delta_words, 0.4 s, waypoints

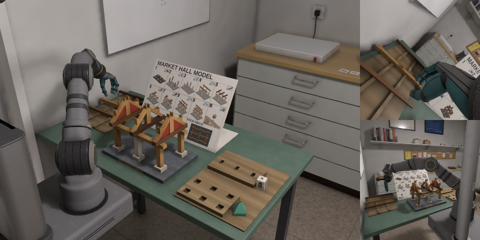R -317 659 1473, 1 100 -1, 65 0 76, 24, tips 13 21 104, 18 57 105, 3 58 105. Base. Camera 803, 0 48 88, 100 0 0

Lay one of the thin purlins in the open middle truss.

R left 18 down 91 away 24 ccw 2 open 1t500500500i500500500m500500500 B500500500
